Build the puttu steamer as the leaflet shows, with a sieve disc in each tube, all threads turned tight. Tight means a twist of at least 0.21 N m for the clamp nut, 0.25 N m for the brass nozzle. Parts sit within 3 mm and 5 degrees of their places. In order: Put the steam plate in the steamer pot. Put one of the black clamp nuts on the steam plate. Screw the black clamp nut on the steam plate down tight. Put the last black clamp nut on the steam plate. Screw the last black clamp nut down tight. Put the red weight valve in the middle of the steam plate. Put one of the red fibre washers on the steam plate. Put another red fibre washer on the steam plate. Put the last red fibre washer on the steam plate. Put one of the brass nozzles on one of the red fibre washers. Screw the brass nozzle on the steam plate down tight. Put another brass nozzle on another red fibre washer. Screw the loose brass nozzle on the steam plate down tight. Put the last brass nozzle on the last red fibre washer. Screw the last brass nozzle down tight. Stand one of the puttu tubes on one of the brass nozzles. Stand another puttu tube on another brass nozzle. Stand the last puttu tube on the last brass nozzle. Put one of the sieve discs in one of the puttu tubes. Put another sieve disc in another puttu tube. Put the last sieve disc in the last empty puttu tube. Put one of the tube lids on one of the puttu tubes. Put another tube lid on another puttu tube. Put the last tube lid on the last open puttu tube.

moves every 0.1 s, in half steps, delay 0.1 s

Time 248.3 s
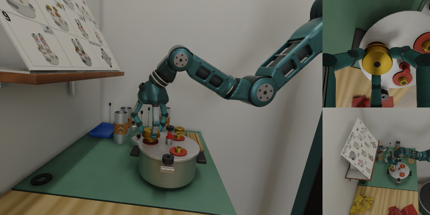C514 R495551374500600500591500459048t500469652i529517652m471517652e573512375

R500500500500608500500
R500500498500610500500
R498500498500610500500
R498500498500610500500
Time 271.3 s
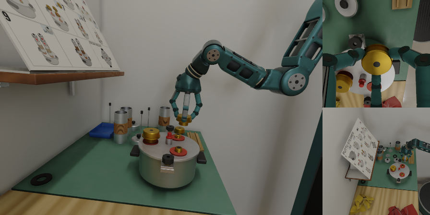C514 R524543394498600500580502440048t500469652i528516652m472516652e603504385

R479480394500472500500
R478480396500472498500
R476478399500472498500
R477480401500474498500
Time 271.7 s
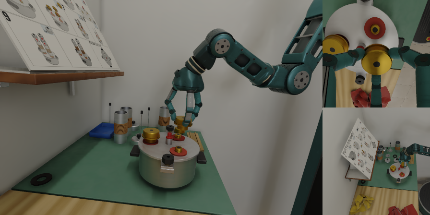C514 R519539370498600501591502459048t500469652i528516652m471516652e598502377

R481496426500480500500
R489516461500490500500
R498518488498496500500
hold
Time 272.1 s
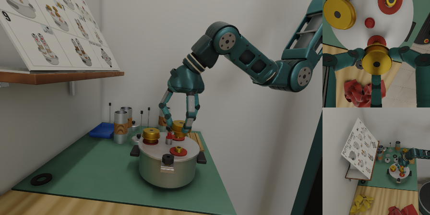C514 R517540359499600501595501468048t500469652i528516652m471516652e595500373

R500500502
hold
hold
R500512500
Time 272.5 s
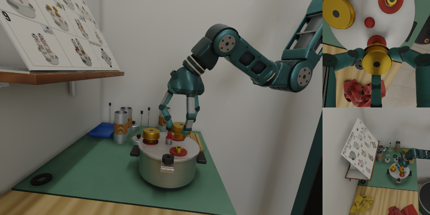C514 R517540359499600500595501468048t500469652i528516652m471516652e595500373

R498530502502500498500
R500540502
R498534502
R500528500
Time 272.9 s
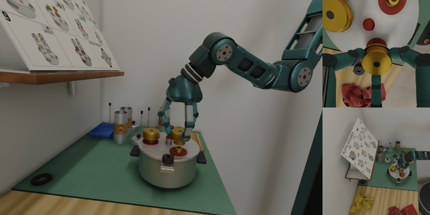C514 R517547360500600501595501468048t500469652i528516652m471516652e595500373

R500522500
R500514500
hold
hold
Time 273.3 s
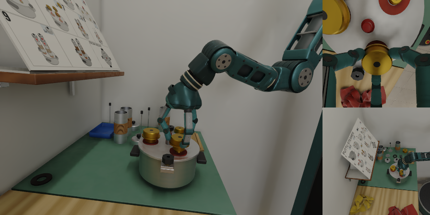C514 R517550360499600501595501468048t500469652i528516652m471517652e596501373

R498502502500516500500t500512496i485492495m515491495
R500502502500532500500t500511496i486493495m514491495
R500502502500540500500i487493495m513492495
R498502500500540500500t500510497i487494496
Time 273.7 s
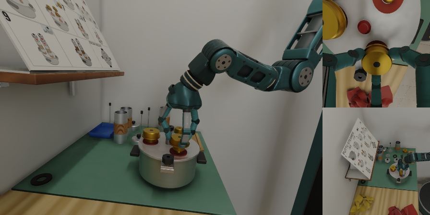C514 R517550360499600501588501452048t500469652i528516652m471517652e595500372

R500502500502540500500i487494496
R500502502502540500500i488494496m512493496
R498502502500540500500i488494496
R498502500500538500500i488494496
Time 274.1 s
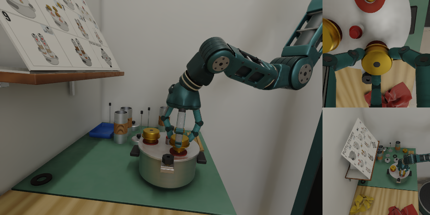C514 R517550360499600501571501430048t500469652i528516652m471517652e591498370

R500502500500538498500t500509497i488494496
R500502500500540498500
R498502500500540500500i488494497
R500502500502540500500i488495497
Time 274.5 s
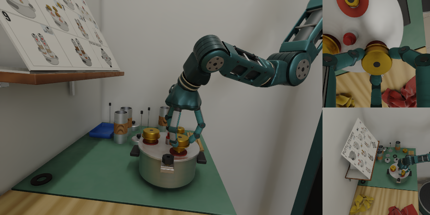C514 R517550360500600501549501413048t500469652i528516652m471517652e587495368

R500502500500540500500i488494496
R500502500500540500500i488495496
R498502502500538498500i488495496
R498502500500538498500i488495496
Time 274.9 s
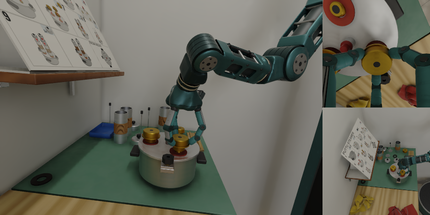C514 R517550360500600501523501403048t500469652i528516652m471517652e582492366

R500502500500540500500i488495496
R500502500500540500500i488495496
R500502500500540500500i488495496
R498502500500536500500i488495496
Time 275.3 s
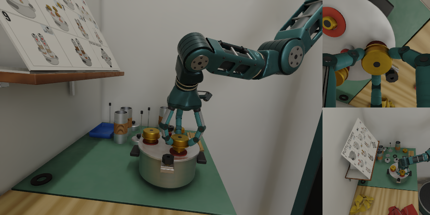C514 R517550360500600501495501400048t500469652i528516652m471517652e577488365

R498502500500524500500i488495496
Ri488495496
Ri488495496
Ri488495496
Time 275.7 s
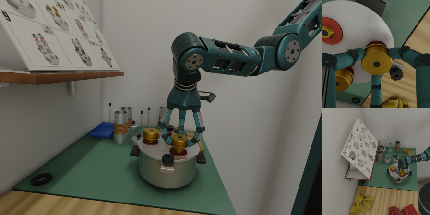C514 R517550360500600501484501401049t500468652i529517652m471517652e576486364

Rt500507498i491496498m509495497
Rt500502499i497499499m503498499
Rt500499500i501500500m499500500
Rt500499500i501501500m499501500
Rt500498500i501501500m498501500
R500502500t500498500i502501500m498501500
Rt500493500i505503500m495503500
Ri505503500m497502500
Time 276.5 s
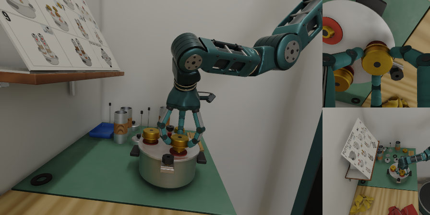C514 R517550360501600501484501401056t500465652i532518652m468518652e576486364

Ri503502500
Rm499501500
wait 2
R500496498
R499492496498500500500
hold
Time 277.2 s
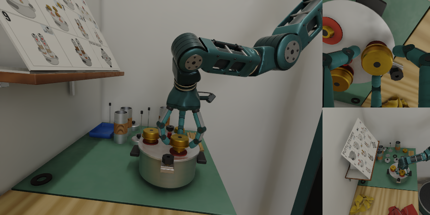C514 R517550360500600501485501401064t500460652i535520652m465520652e576486364

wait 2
Rt500501500i499499500m501499500
Rt500505499i494497499m505497499
Rt500501500i499499500m501500500
R500500500500492502500t500505499i494497499m505497499
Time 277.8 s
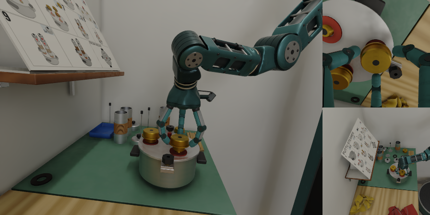C514 R517549359500600500485500401058t500462652i533519652m468519651e576486364

R500500500500456502500t500499501i501501501m499501501
R500502500500416500500
R502500500500396500500
R502500500500390500500t500499500
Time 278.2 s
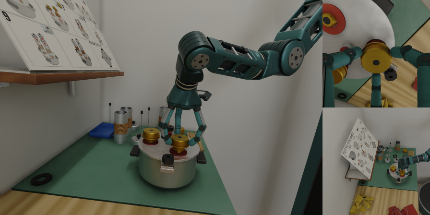C514 R517550359500600500523500403058t500462653i532519652m468519652e584493366

R502500502500390500500
R500500502500390500500t500503500i497498500m502499500
R500500502498392500500t500505500i495497500m504498500
R498500500498400502500t500505500
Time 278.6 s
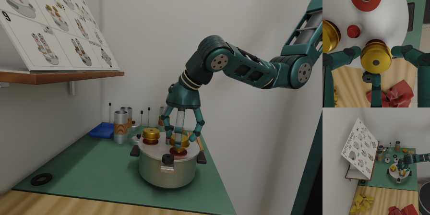C514 R517549359501600500585499447057t500463653i532518653m468519652e594500372

R498500502498434502500t500505500i495497500m504498500
R500500500500472502500t500501500i498499500m501500500
R500502500t500504499i493496498m505497499
R500502498500508500500t500508497i489494496m510494497
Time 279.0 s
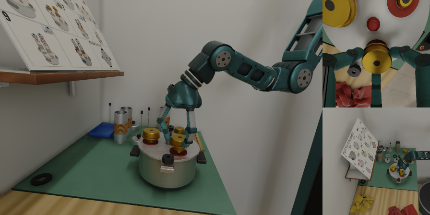C514 R517549359500600500599500484051t500467653i530517653m471517653e597501375

R500502500500544498500t500510496i486492494m512493495
R500500498500582498500
R500500498500606500500t500509497i487493495
R500500498500612502500
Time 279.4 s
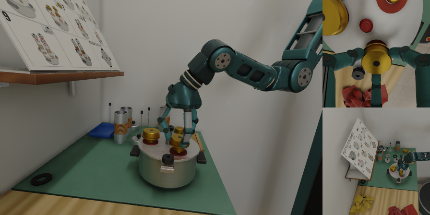C514 R517550359501600499586499449048t500468652i528516652m472516652e593499371

R500498498502612500500
R500498498502610500500
R500498498500612500500
R500498498500604500500t500507498i491495497m508495497
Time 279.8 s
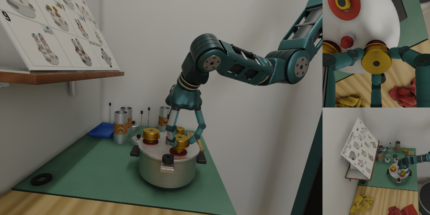C514 R517550359499600500525500403048t500468652i528516652m472516652e582491366

R500498498502570498500t500502499i497498499m503498499
R500498498502530498500t500499500i501500500m499500500
Rt500499500i501501500m499501500
R500498498500492500500t500499500i501501500m498501500
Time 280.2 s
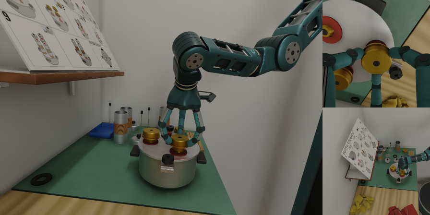C514 R517550359500600500484500401051t500466652i530517652m471517652e576486364

R500500500500454500500t500498500i502501500m498501500
R500500500498416500500t500498500i502501500m498501500
R502500500500396500500t500498500
R502500500500392500500i502501500m499501500
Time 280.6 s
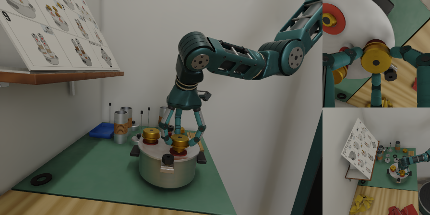C514 R517550359500600499523499403056t500464652i531518652m469518652e584493367

R502500502500390500500t500499500m498501500
R500500502500390500500t500502500i498499500m501499501
R500500502500390502500t500504500i496498500m503498501
R500500502500398502500t500504500
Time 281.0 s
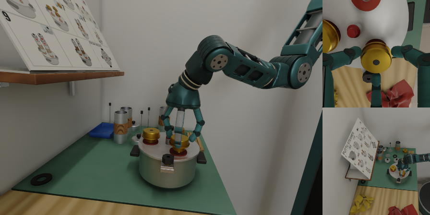C514 R517549359501600500585499447057t500464652i532518652m468518652e594500372

R500502502498434502500t500504500i496498500m504497500
R498502500498472500500t500501500i498499499m502499499
R500502500t500504499i493496498m507496498
R500500500500508500500t500508498i488493496m511494496
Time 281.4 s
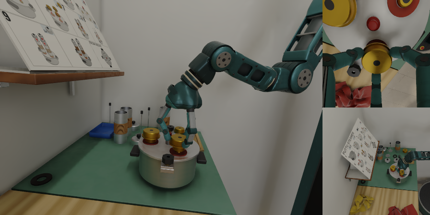C514 R517550359500600500599500484051t500467652i530517653m471517653e597501375

R500500500500546500500t500509497i487492496m512493496
R500500500500584500500
R500500500500604500500
R500500500502610500500
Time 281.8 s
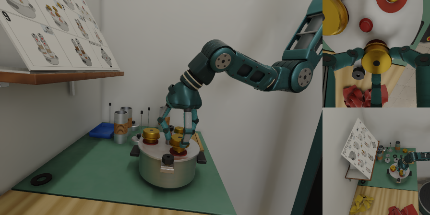C514 R517550359500600499585500448048t500468652i529517652m472516652e593499371

R500500498502612500500
R500500498500610500500
R500500498500610500500
R500498500500602498500
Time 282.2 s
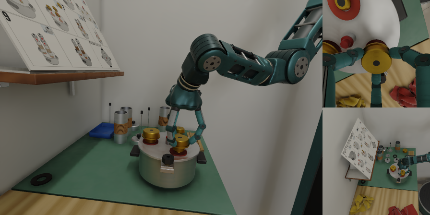C514 R517550359499600500524500403048t500467652i529517652m473516652e581491366

R500498500500568498500
hold
R500498498500504500500
hold
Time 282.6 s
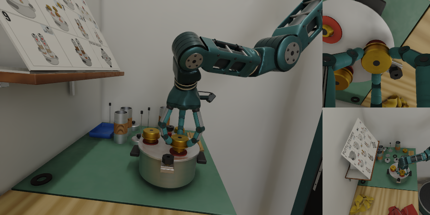C514 R517550359500600500485500401048t500467652i529517652m473516652e576487365

hold
Rt500506498i491495497m508495497
Rt500502499i497498499m503498499
Rt500499500i501500500m499500500
R500500498500492500500t500499500i501501500m499501500
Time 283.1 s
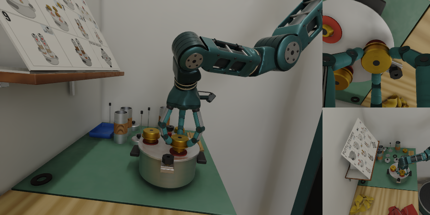C514 R517550359500600500485500401050t500466652i530517652m472516652e576486365

R500500498500456500500t500498500i502501500m498501500
R500500500500418500500t500498500i502501500m498501500
R502500500500396500500t500498500i503502500m497502500
R502500502500392500500t500498500i502501500
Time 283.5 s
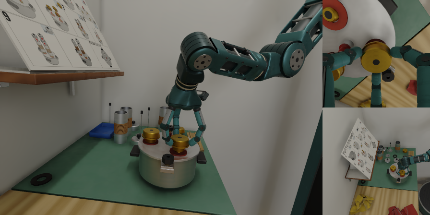C514 R517550359500600499532499405056t500463652i532518652m470517652e584493366

R502500502500390500500t500499500m497502500
R500500502500390502500t500502500i497498500m503498500
R500502502500390502500t500504500i496498500
R500502502500398500500t500504500i496498500
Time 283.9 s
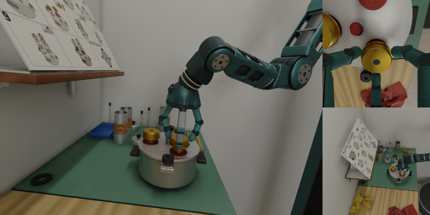C514 R517550359500600500590500456054t500464652i531518652m470517652e594500372

R500500502498434500500t500504500i499500500m504498500
Rt500501500i498499500m501499500
Rt500504499i493496498m506497498
R500502500500508500500t500507498i488493496m511494496
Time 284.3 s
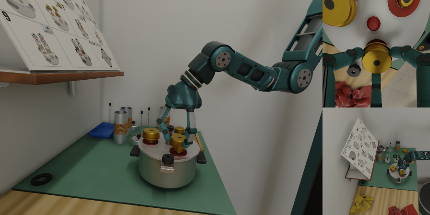C514 R517550359500600499599500483051t500467652i530518653m472516653e597501375

R500502500500544500500t500509497i486492495m513493495
R500500500500582500500
R500500500502604500500i488493496
R500500500502610500500
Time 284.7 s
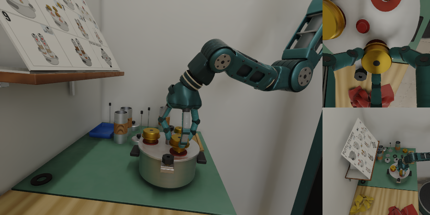C514 R517550359500600499580500440048t500468652i529517652m472516652e593499371

R500500498500610500500
R500500498500610500500
R500500498500610500500
R500498498500604498500t500506498i491495497m509495497
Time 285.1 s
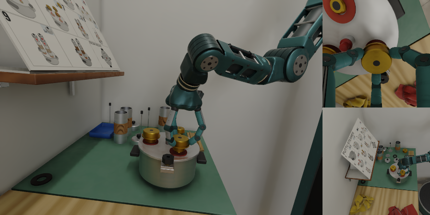C514 R517550359499600500514500401048t500468652i529517652m473516652e581491366

R500498500500568498500t500502499i497498499m503498499
Rt500499500i501500500m499500500
Rt500499500i501501500m499501500
R502498500500492500500t500498500i502501500m498501500
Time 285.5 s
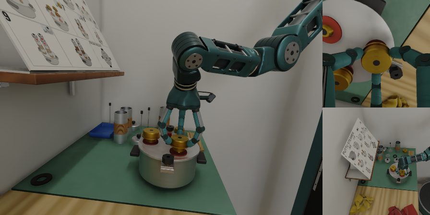C514 R517550359500600500485500401052t500466652i530517652m471517652e576486365

R500500498500456500500t500498500i502501500m498501500
R500502498500416500500t500497500i502501500m498501500
R500502500500394500500t500498500m498501500
R502500502500390500500t500499500m498501500
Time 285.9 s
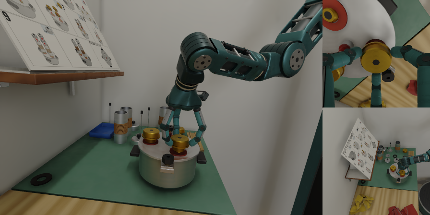C514 R517550359500600500533499406057t500463652i532519652m469518652e584493367

R502498502500392502500m498501500
R502500502500390502500t500502500i498499500m502499500
R500500502500390500500t500504500i496498500m504498500
R498500500500398500500
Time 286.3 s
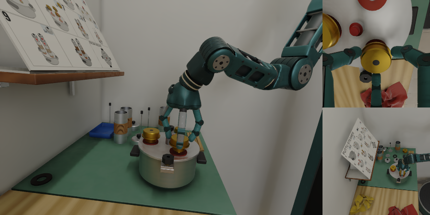C514 R517550359501600500590500456054t500464652i531518652m470518652e594500372

R498500500498434502500t500504500i496498500m504498500
Rt500501500i499500500m500500501
Rt500503499i494497498m505497498
R500502500500508500500t500506498i490494496m510494496
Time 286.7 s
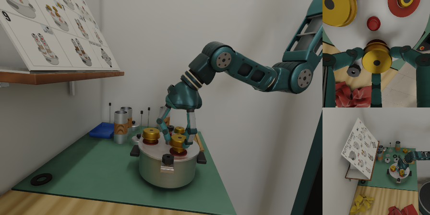C514 R517550359500600500599500483051t500467652i530517653m471517653e597501375

R500502500500544498500t500509497i487492495m513493495
R500500500500582498500
R500500500500604500500
R500500500502610500500
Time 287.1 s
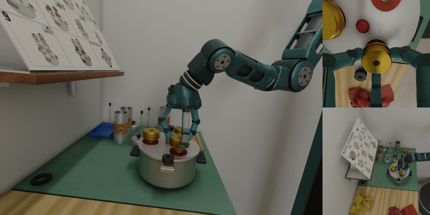C514 R517550359500600499580499440048t500468652i529517652m473516652e593499371

R500500500502612500500
R500500500500610500500
R500500498500610500500
R500498500500602498500
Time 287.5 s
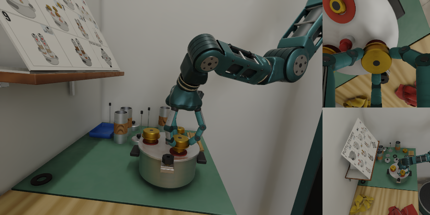C514 R517550359499600500514500401048t500468652i529517652m473516652e581491366

R500498500502566498500
R500498500500526500500
R500498498500506500500
hold
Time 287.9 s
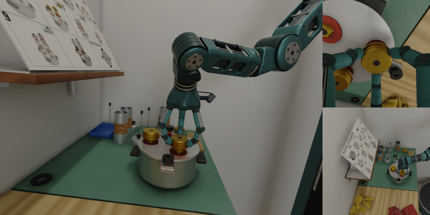C514 R517550359499600500484500401048t500468652i529517652m473516652e576487365

hold
Rt500506498i492495497m508495497
Rt500502499i497498499m503498499
Rt500499500i501500500m499500500
R500498500500490500500t500499500i501501500m499501500
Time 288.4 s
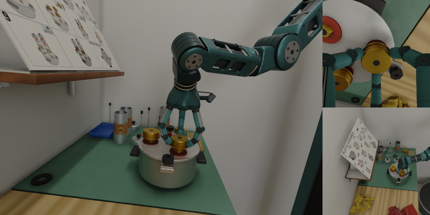C514 R517550359500600500484500401050t500467652i529517652m472516652e576486364

R500500500498456500500t500498500i502501500m498501500
R502500500498418500500t500498500i502501500m498501500
R502500500500396500500t500498500m498501500
R502500500500390500500
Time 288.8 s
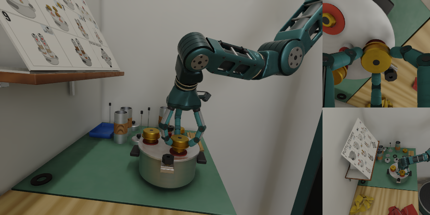C514 R517550359500600499523499403055t500464652i531518652m470517652e584493367

R502500502500390502500m498501500
R500502502500390502500t500502501i499499501m502499501
R500502502500390502500t500504501i497498501m504498501
R500500502500400500500m504498500
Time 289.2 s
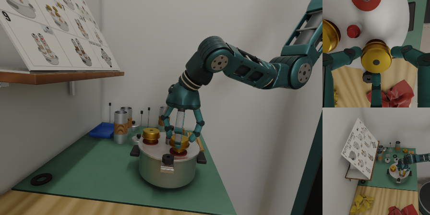C514 R517550359500600500585500447055t500464652i532518652m470518652e594500372

R500500502500436500500t500505500i495497500m503498500
R498500500500472500500t500503499i496498499m504498499
R500502500t500506498i491495497m509495497
R500502500498508500500t500509496i487492494m514492494
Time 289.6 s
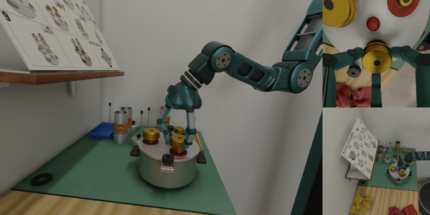C514 R517550359500600500599500484050t500467653i530517653m472516653e597501375

R500502502498546500500t500509497
R500500500500584500500i487493495m513493495
R500500500502604500500
R500500500502608500500
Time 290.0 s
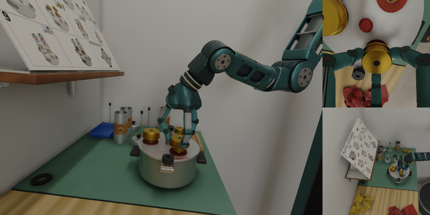C514 R517550359500600499585500448048t500468652i529517652m473516652e593499371

R500500500500610500500
R500500500500610500500
R500498498500610500500
R500498498502604498500t500506498i491495497m509495497
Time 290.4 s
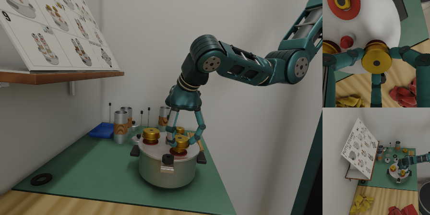C514 R517550359499600499524500403048t500468652i529517652m473516652e581491366

R500498498502568498500t500502499i497498499m503498499
R500498498500528500500t500499500i501500500m499500500
Rt500499500i501501500m499501500
R502498500500490500500t500499500i501501500m498501500
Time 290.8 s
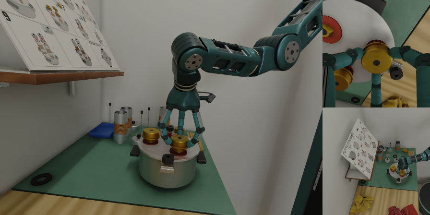C514 R517550359499600500484500401051t500466652i530517652m472516652e576486364

R502500500500454498500t500498500i502501500m498501500
R500502500500416500500t500497500i503502500m497502500
R500500500500396500500i501501500
R502500500500392500500m497502500
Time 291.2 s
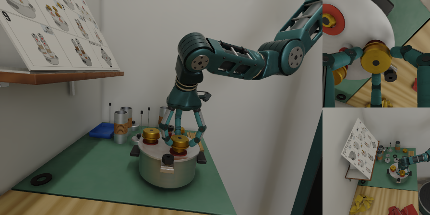C514 R517550359500600500523500403056t500463652i532519652m469518652e584493366

R500500500500390500500i501500500
R500500502498390500500t500503500i498499500m503499500
R500500502498390502500t500505500i496498500m504498500
R500500502498398502500
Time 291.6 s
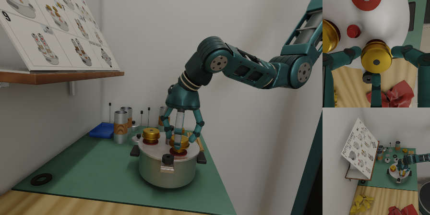C514 R517550359501600500579499439058t500463652i533519652m467519652e592498371

R500500502500434502500t500505500i496498500m504498500
R500500500500474502500t500502499i497498499m503498499
R500502500500496500500t500505498i492496497m508496497
R500502500500508498500t500509497i488493496m512493496
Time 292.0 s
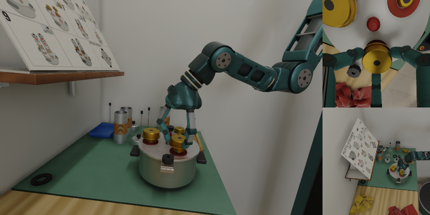C514 R517550359500600500599500484050t500467652i530517652m471517652e597501375

R500500500500544498500
R500500500500582500500
R500500500500604500500m511494496
R500500500500610500500
